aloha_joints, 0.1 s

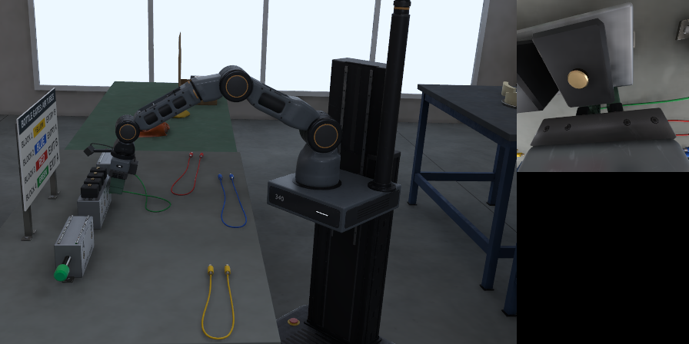R joints 34 55 64 -1 49 7, 575 -355 54, 15 -13 -98, -65 -76 0, 13. Torso joints 508. Base. Camera 1535 1132 699, -69 -65 -32, -70 72 4
[0.598, 0.959, 1.125, -0.023, 0.859, 0.126, 0.13, 0.508, 0.000, 0.000, 0.000]

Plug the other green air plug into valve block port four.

[0.597, 0.948, 1.144, -0.027, 0.848, 0.132, 0.00, 0.508, 0.000, 0.000, 0.000]
